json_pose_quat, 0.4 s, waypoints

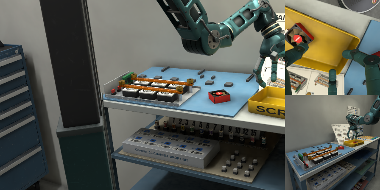R 482 219 978, -1 7 -100, -59 81 7, 71, tips 0 -65 152, 29 17 152, -28 16 153. Base. Camera -17 -997 1444, 5 94 -35, 99 -10 -11
{"arm": {"position": [0.482, 0.219, 0.978], "rotation": [0.006, -0.308, 0.951, 0.037], "gripper": 0.071, "thumb": [0.000, -0.065, 0.152], "index": [0.029, 0.017, 0.152], "middle": [-0.028, 0.016, 0.153]}, "base": [0.000, 0.000, 0.000]}

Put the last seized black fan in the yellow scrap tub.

{"arm": {"position": [0.401, 0.276, 0.978], "rotation": [0.008, -0.527, 0.849, 0.018], "thumb": [0.000, -0.065, 0.153], "index": [0.029, 0.016, 0.153], "middle": [-0.029, 0.017, 0.153]}}
